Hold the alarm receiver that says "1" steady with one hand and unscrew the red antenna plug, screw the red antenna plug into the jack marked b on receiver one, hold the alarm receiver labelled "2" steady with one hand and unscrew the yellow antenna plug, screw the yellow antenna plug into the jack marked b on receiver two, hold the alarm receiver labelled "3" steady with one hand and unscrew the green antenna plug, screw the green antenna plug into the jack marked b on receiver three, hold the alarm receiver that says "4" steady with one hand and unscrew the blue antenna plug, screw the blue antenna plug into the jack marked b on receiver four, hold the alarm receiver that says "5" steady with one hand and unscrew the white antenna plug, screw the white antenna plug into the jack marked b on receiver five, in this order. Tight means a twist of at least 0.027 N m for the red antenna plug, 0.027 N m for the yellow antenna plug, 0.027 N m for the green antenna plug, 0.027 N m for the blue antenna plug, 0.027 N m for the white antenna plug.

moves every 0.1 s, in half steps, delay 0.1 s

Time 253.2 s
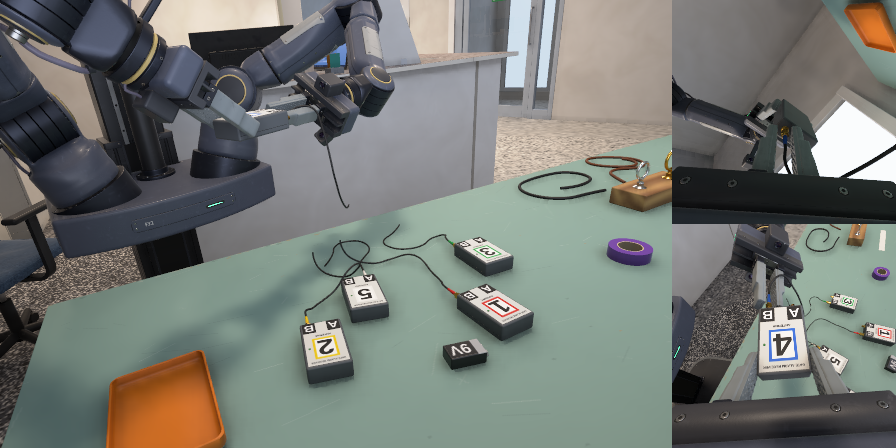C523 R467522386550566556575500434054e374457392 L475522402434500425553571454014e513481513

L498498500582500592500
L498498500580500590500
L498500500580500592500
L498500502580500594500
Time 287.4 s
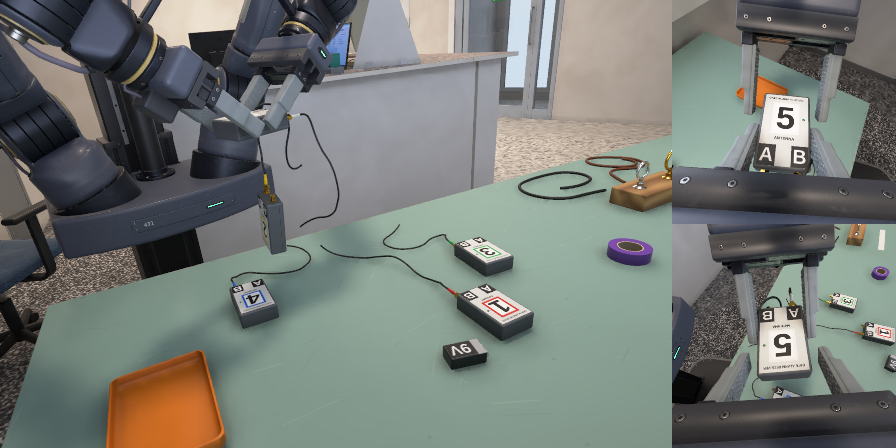C523 R467522386550566556575500433074e374457392 L471522390451567444424500565054e482450492

hold
R498498500500500500460
R498498502500498500490
R498498502500498500490
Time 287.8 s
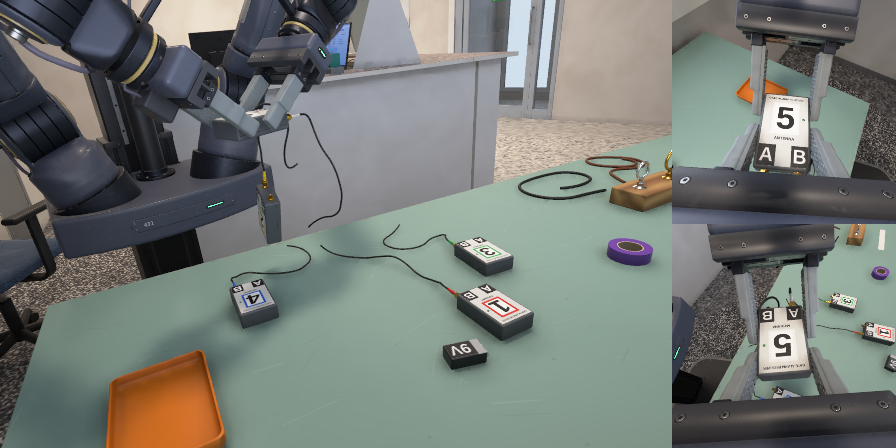C523 R467522386550566556575500434055e374457392 L470522390451567444424499565054e482450492

R498498502500500500490 L500498502
hold
hold
hold
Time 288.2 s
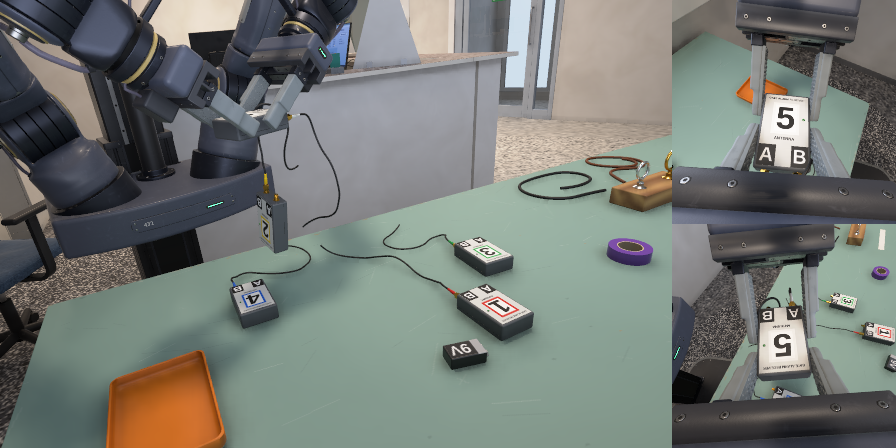C523 R467522386550566556575500433055e374457392 L471522390451567444424499565054e482450492

hold
L498498502500500500511
hold
hold
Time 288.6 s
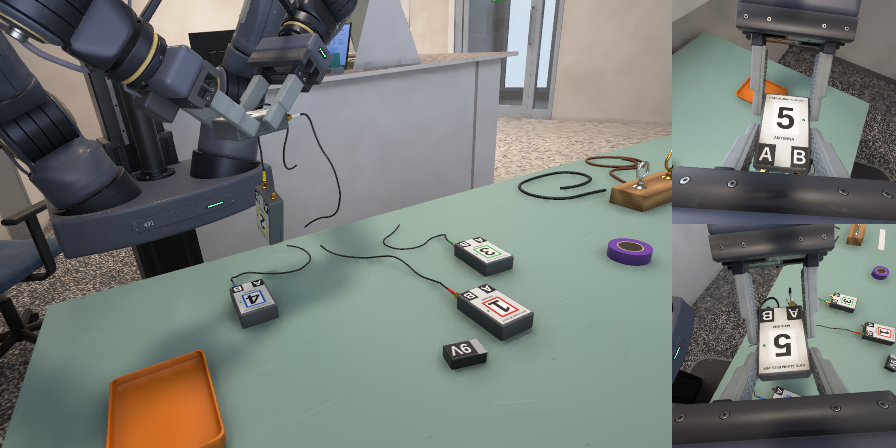C523 R467522386550566556575500433055e374457392 L470522390451567444424499565054e482450492

hold
hold
hold
L500500504
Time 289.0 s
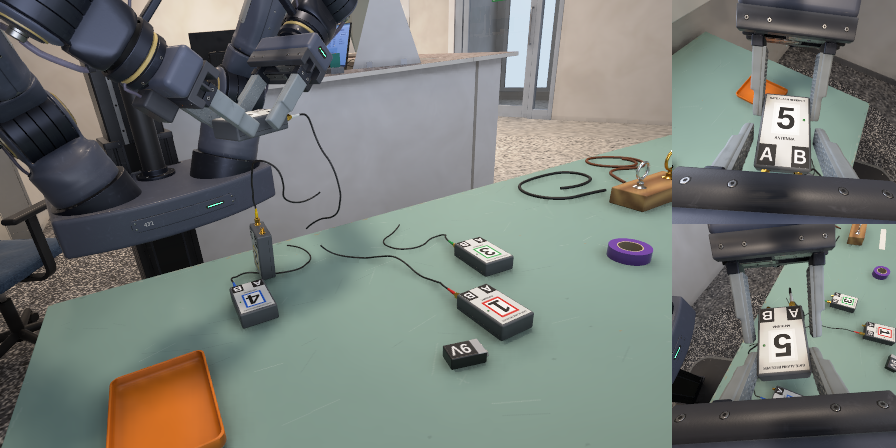C523 R467522386550566556575500434055e374457392 L471522390451567444424499565065e482450492

L508498510492502506500
L516498520484502512500
L524500530478502518500
L526500536472502524500
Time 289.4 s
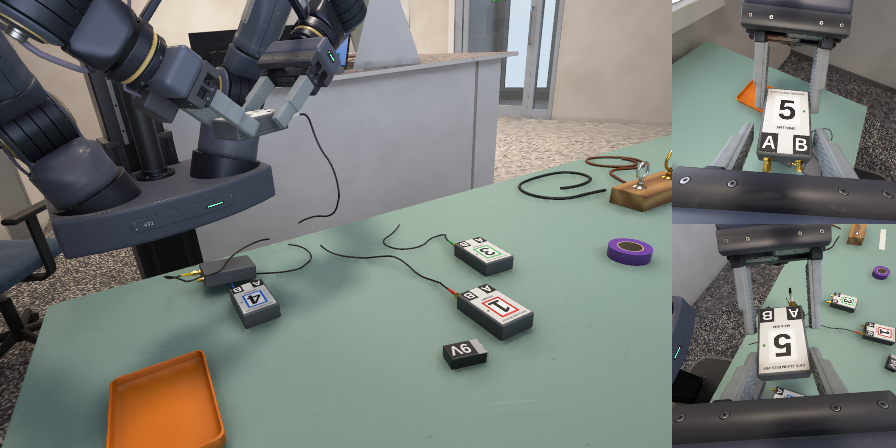C523 R467522386550566556575500434055e374457392 L474522394445557438425500566065e486451496

L526500536468500528500
L524498532464500532500
L518498522464500532500
L512498512466500530460
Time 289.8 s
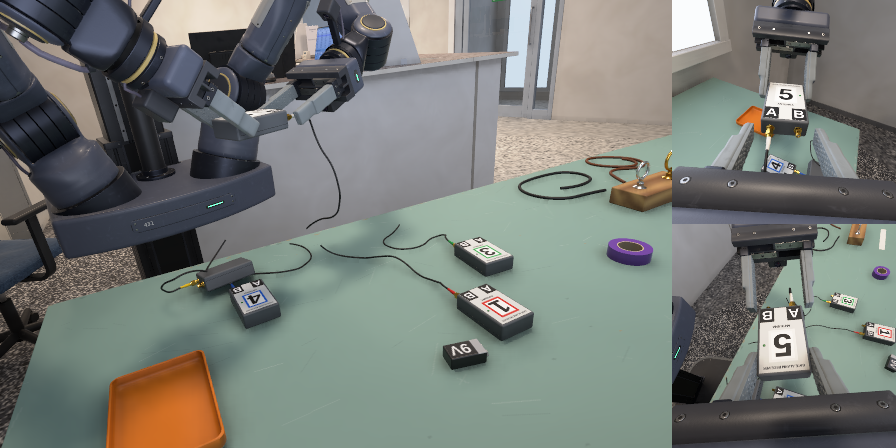C523 R467522386550566556575500434055e374457392 L479522400436527428425499566065e495458501

L510498502470500526460
L512498494476500520460
L512498490482500514500
L510500490488500510460
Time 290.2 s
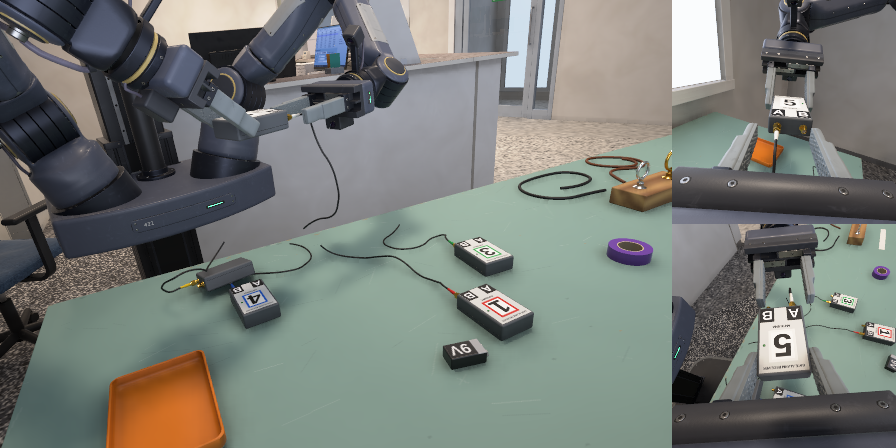C523 R467522386550566556575500434055e374457392 L482522399434503425425500566043e504468500

L504498494494500506471
L500498498
hold
hold
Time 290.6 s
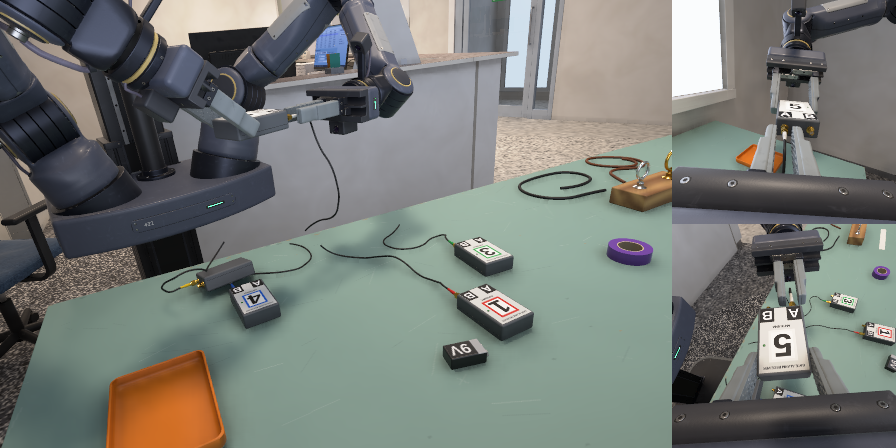C523 R467522386550566556575500434055e374457392 L483522398434500425425499566014e506470499

hold
hold
hold
hold
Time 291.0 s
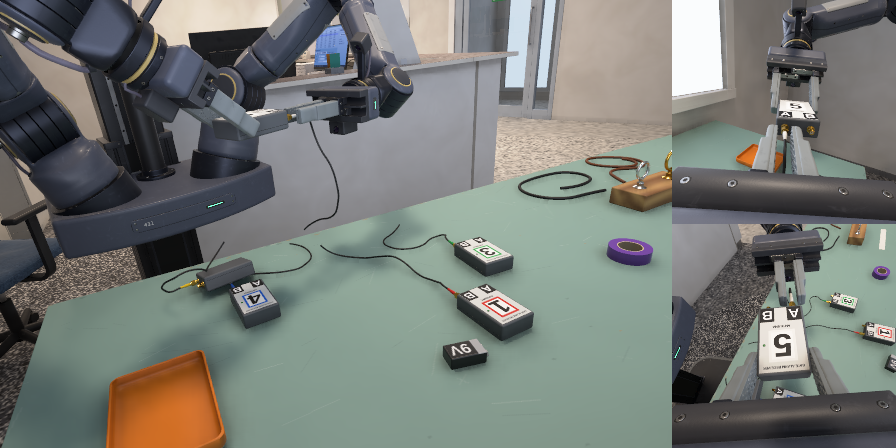C523 R467522386550566556575500434055e374457392 L483522398434500425425499566014e506470499

L496498500466500462500
L494498498434500424500
L494500498420500408500e516520516
L492498498420500408500
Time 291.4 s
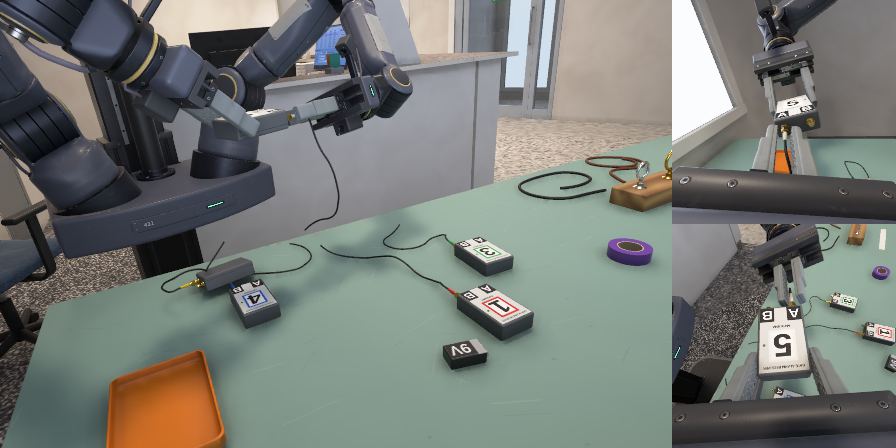C523 R467522386550566556575500434055e374457392 L482522397434500425436553556014e508472501

L494498498418500406500
L494498496420500406500
L494498496418498406500
L494498498422500412500
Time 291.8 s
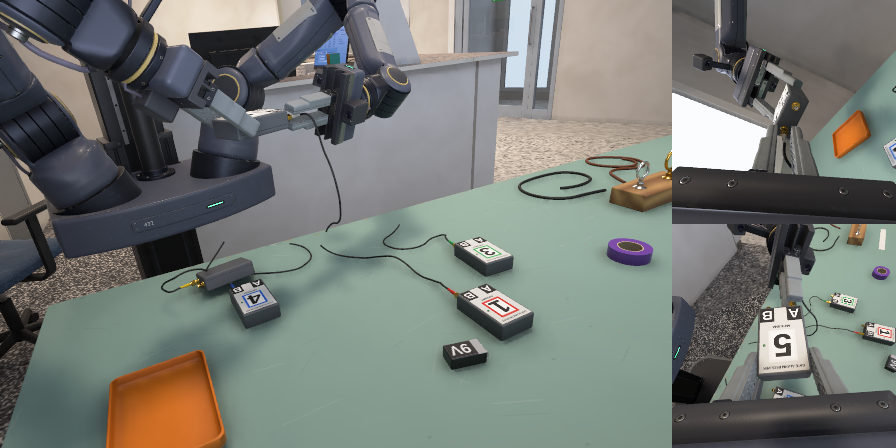C523 R467522386550566556575500434055e374457392 L481522396434500425492599507014e511477504

L494500498430500420500
L496498498444500434486
L496498500466500460500
hold
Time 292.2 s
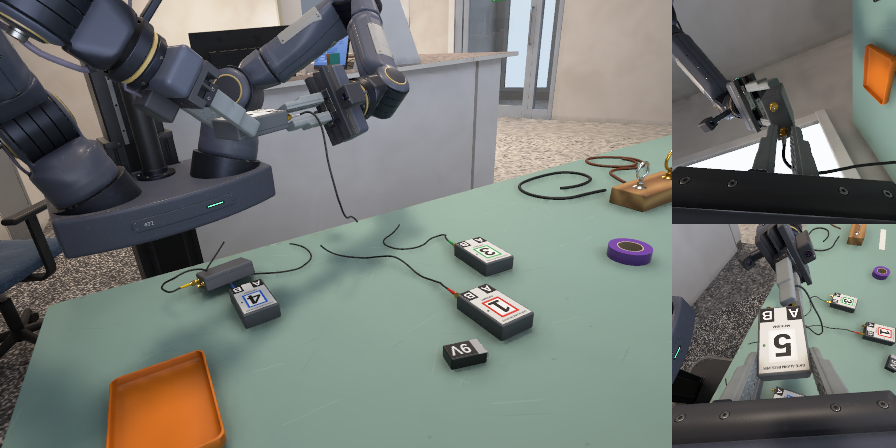C523 R467522386550566556575500434055e374457392 L481522396434500425537587467008e513481507

hold
hold
hold
hold
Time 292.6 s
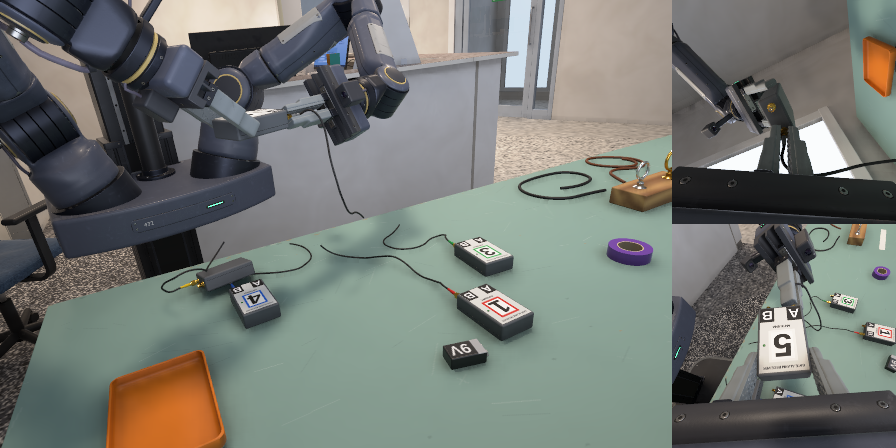C523 R467522386550566556575500434055e374457392 L481522396434500425537587467007e513481507

L496498502532500536500
L496498502562500572500
L496498500576500586500
L498498500576500586500
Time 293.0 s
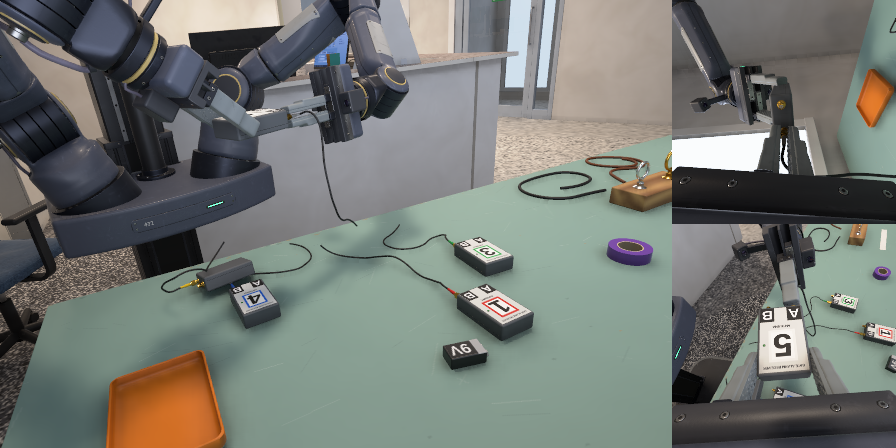C523 R467522386549566556575500434055e374457392 L481522396434500425498600502007e511477504

L498498500578500590500
L498498502578500590500
L498498502578500590500
L496498502576500588500
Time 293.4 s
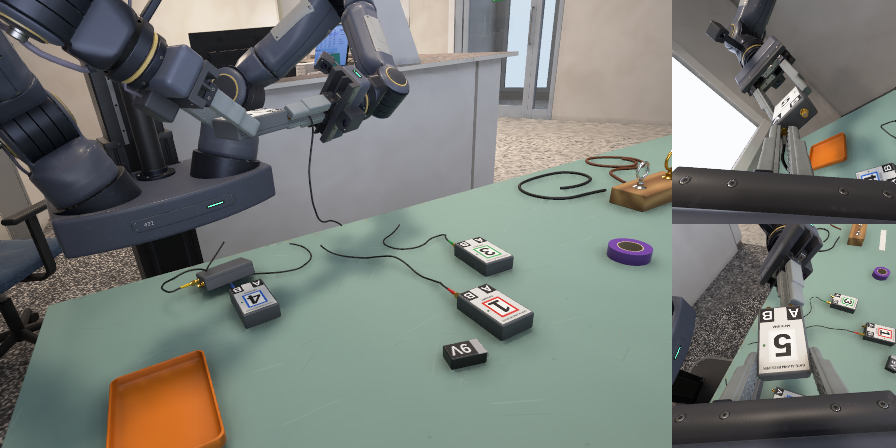C523 R467522386550566556575500434055e374457392 L481522396434500425441562552007e508472500

R498500500 L496498500576500588500
L498498502578500588500
L498498502576500588500
L498498502578500590500
